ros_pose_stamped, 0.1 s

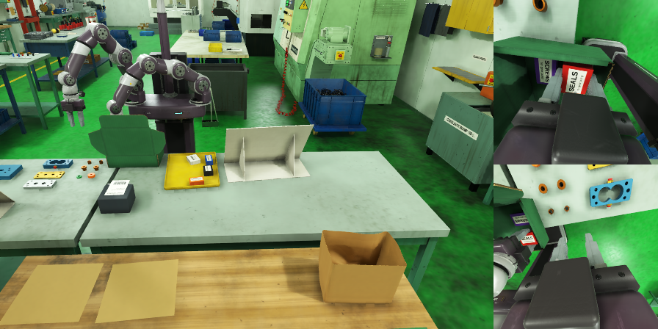R 324 -419 1061, 6 0 -100, 0 -100 0, 36. L 293 -232 914, -1 0 -100, -100 7 1, 48. Base. Camera 1906 307 1695, -87 8 -49, 8 100 2
right_pose: {position: {x: 0.3240, y: -0.4189, z: 1.0612}, orientation: {x: -1.000, y: 0.002, z: -0.028, w: 0.000}}
right_gripper: {position: 0.0364}
left_pose: {position: {x: 0.2930, y: -0.2320, z: 0.9143}, orientation: {x: 0.682, y: -0.731, z: -0.002, w: 0.003}}
left_gripper: {position: 0.0483}
base: {forward: 0.0000, left: 0.0000, turn_left: 0.000}

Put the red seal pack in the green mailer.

right_pose: {position: {x: 0.3242, y: -0.4187, z: 1.0612}, orientation: {x: -1.000, y: 0.002, z: -0.027, w: 0.000}}
left_pose: {position: {x: 0.2933, y: -0.2319, z: 0.9074}, orientation: {x: 0.682, y: -0.731, z: -0.002, w: 0.003}}
left_gripper: {position: 0.0388}
base: {forward: 0.0000, left: 0.0001, turn_left: 0.000}
